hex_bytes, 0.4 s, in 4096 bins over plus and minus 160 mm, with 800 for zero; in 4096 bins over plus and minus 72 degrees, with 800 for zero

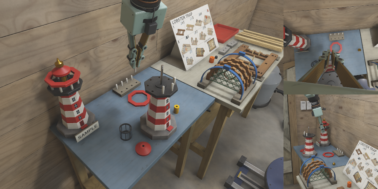R -27 408 691, -15 96 22, 84 1 54, 6. Camera 664, 0 64 77, 100 0 0

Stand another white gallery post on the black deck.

4A06AC504800800800FFF
